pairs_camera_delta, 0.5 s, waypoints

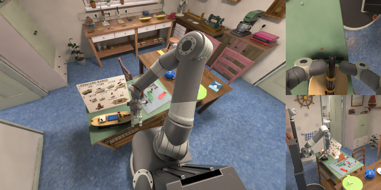R -69 166 831, -8 74 66, 18 67 -72, 18, tips 0 -22 158, 30 123 159, 0 19 161, -30 122 159. Camera 869, 0 -58 -82

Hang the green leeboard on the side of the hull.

position x=+0 y=-9 z=-12 rotation rx=+0.0 ry=+0.2 rz=+0.3 grip=-1 thumb thumb_x=+0 thumb_y=+1 thumb_z=+0 index index_x=+0 index_y=+1 index_z=-1 middle middle_x=+0 middle_y=+0 middle_z=+0 ring ring_x=+0 ring_y=+3 ring_z=-1
